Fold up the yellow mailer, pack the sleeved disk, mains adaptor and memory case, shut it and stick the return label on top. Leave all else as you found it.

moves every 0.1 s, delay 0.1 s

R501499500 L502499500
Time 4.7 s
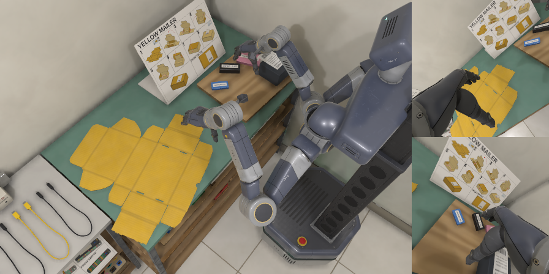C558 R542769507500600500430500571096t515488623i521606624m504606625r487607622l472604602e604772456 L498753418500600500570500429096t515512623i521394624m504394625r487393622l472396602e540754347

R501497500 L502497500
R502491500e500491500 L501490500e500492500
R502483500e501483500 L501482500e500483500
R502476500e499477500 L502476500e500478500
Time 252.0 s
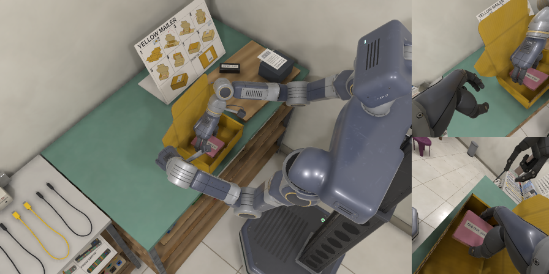C558 R502800431501600500440500420074t515504625i523593626m506594625r490543556l478542551e590764464 L476770393513598517562506422036t515479624i523428625m506428625r490460566l478460559e536776359

R500520501t502533496i499481500m500486499e502502499
R501517501t502531496i499482500e501501500
R501510501t502530497i499483500m499487499
Rt502528497i499484500m499488499
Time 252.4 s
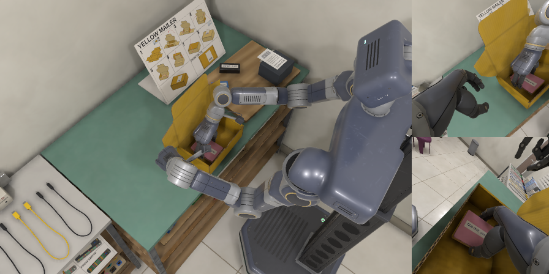C558 R502810432500600500440500420074t515504625i524593626m507593625r490543556l478542551e591766462 L476770393513598517562506422036t515479624i523428625m506428625r490460566l478460559e536776359

Rt502527498i499485501m500489500
Rt501526498i499486501
Rt501525498m500490500
Rt501526498i499485500m500489499
Rt501527497i499484500m500488499
R502499499
hold
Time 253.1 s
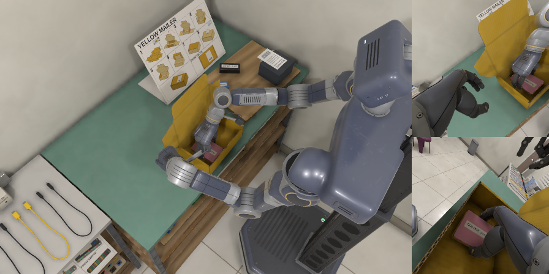C558 R502811432500600500440500420075t515504625i523593626m507594625r490543556l478542551e591766462 L476770393513598517562506422036t515479624i523428625m506428625r490460566l478460559e536776359

Rt502526498i499486501m499489499
Rt502524499m499490500
hold
Rt501513500i499493501m500495500
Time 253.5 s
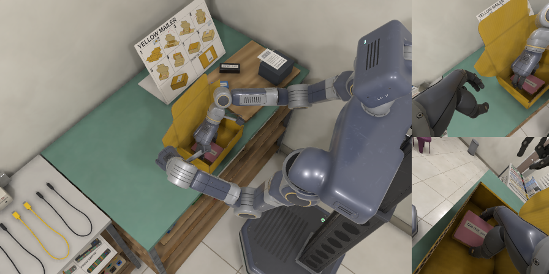C558 R502811431500600500440500420075t515504624i523593626m506594625r490543556l478542551e591766462 L476770393513598517562506422036t515479624i523428625m506428625r490460566l478460559e536776359

Rt500501500i500499500m500499500
Rt500499500i500501500m500501500
Rt500498500i500503500m500503500
Rt500497500i500504500m500504500
Rt500491500i500506500m500507500r500499502l500499501
Rt500493500i500503500m500503500r500498503l500498504
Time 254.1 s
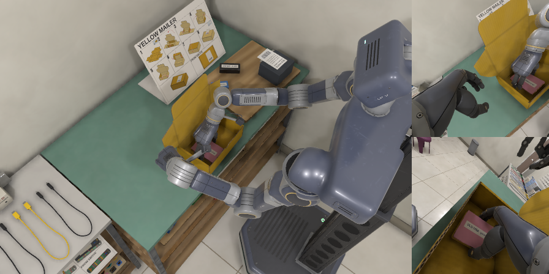C558 R502810431500600500440500420082t515500624i523597626m506597626r490543556l478542551e591766462 L476770393513598517562506422036t515479624i523428625m506428625r490460566l478460559e536776359

Rt500497500i500499500m500500499r500497505l501497504
Rm500498500r500499506l501499505
hold
Rr500500504l500501503
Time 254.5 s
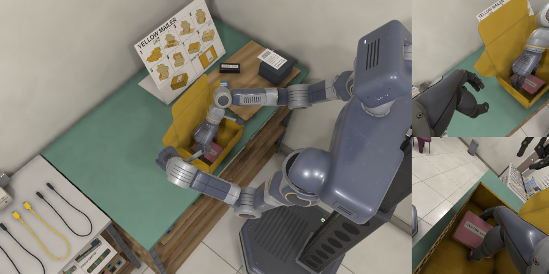C558 R502810431500600500440500420090t515494624i523598626m506599625r490540561l478539556e591766462 L476770393513598517562506422036t515479624i523428625m506428625r490460566l478460559e536776359

Rr500500502l500500502
Rr500500502
R502490499t500507500i500494500m500493500r500500501l501499501
R504470498t500507501i500496500m500499500
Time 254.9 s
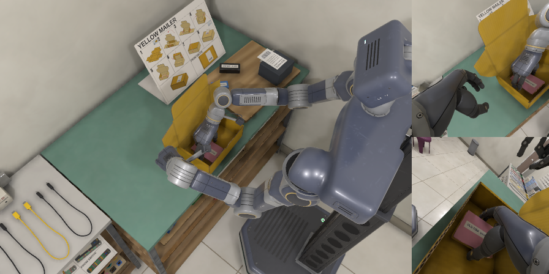C558 R502810431500600500440500420089t515495625i523598626m506598626r490541565l478539559e591766462 L476770393513598517562506422036t515479624i523428625m506428625r490460566l478460559e536776359

R505454498t500517502i500493501m500492500r500500499l500500499
R506451498500501500500t500503500i501497500m500495500r500500501l500500501
R509456502500504500500t500498499r500500501l500500501
R513466508500510500500t500495498m500496500r500500501
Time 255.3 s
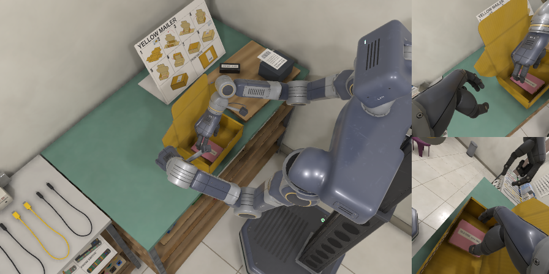C558 R504792430500600500439500421069t515506626i524590626m506590626r490540566l479539559e590764465 L476770393513598517562506422036t515479624i523428625m506428625r490460566l478460559e536776359

R517477515500516500500t500499499i500498499
R522488523500523500500t500503500
R526495527500527499500t500507500i500498500m500496499l500500499e532516498
R527498529500529499500t501522498i499491500m500490498r500500497l500500498
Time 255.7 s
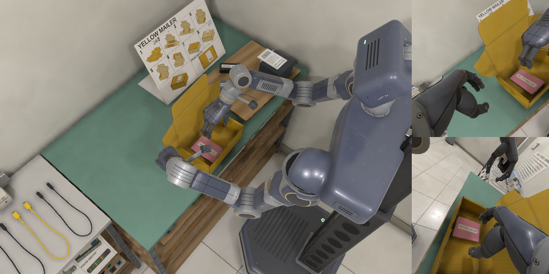C558 R512783439499600500419500441069t515504625i524588625m506587626r490540566l479539560e597767466 L476770393513598517562506422036t515479624i523428625m506428625r490460566l478460559e536776359

R527498530500530500500t500501500i500499500m500501500r500500499l501500500
R527499529500530500500t499494500
R527499529500529499500r500500501l500500501
R526499530500529499500r500500501
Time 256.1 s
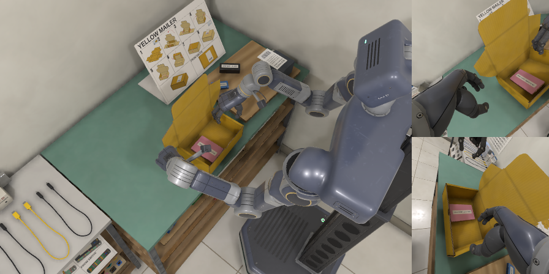C558 R524782451499600499402499482063t515509625i524586625m506586625r490540565l479539559e611775460 L476770393513598517562506422036t515479624i523428625m506428625r490460566l478460559e536776359

R525499531501530500500
R524500531501529499500
R521500533501529499500
R516500537500529499500
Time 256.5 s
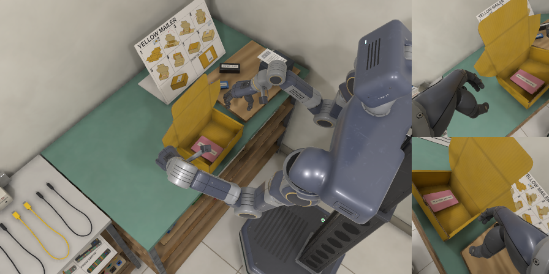C558 R534782465500600500404500527066t515506624i524587625m506587625r490540566l478539560e619779452 L476770393513598517562506422036t515479624i523428625m506428625r490460566l478460559e536776359

R510500540500528499500
R504500544501528499500
R499499546501527500500
R496499547501527500500e486490524
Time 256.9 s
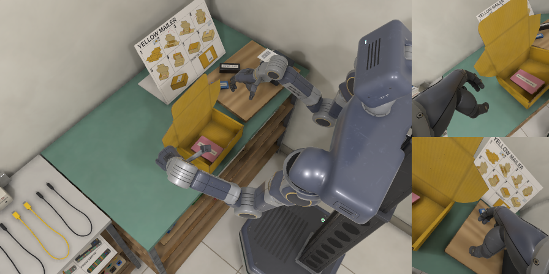C558 R538782484500600500424500565066t515506624i524587625m506587625r490540566l478539560e619779452 L476770393513598517562506422036t515479624i523428625m506428625r490460566l478460559e536776359

R494499549500527500500
R493499550500527500500
R493499549501527500500
R493500549501527500500
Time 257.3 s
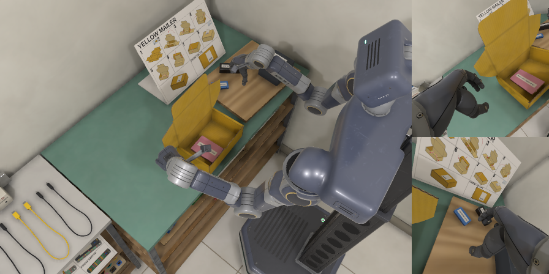C558 R535782505500600499457501590066t515506624i524587625m506587625r490540566l478539560e611774463 L476770393513598517562506422036t515479624i523428625m506428625r490460566l478460559e536776359

R493499549501527500500
R493499550501527500500
R495499540501522501500
R498499519501511501500
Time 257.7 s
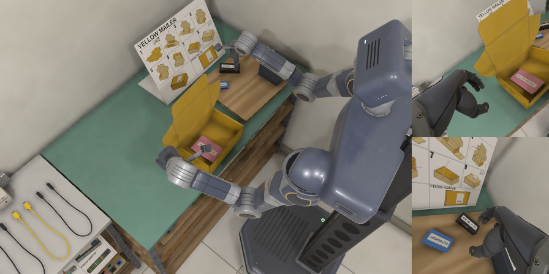C558 R532782527501600500496501600066t515506624i524587625m506587625r490540566l478539560e600764472 L476770393513598517562506422036t515479624i523428625m506428625r490460566l478460559e536776359

hold
hold
hold
hold
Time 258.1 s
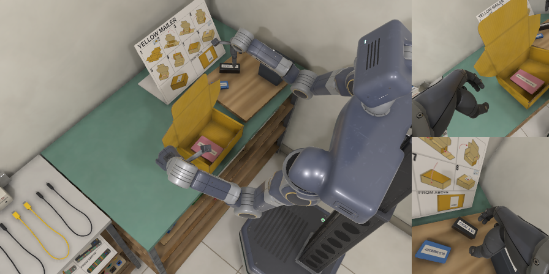C558 R531782530500600500502500600066t515506624i524587625m506587625r490540566l478539560e598762474 L476769393513598517562506422036t515479624i523428625m506428625r490460566l478460559e536776359

hold
R500501500
hold
hold
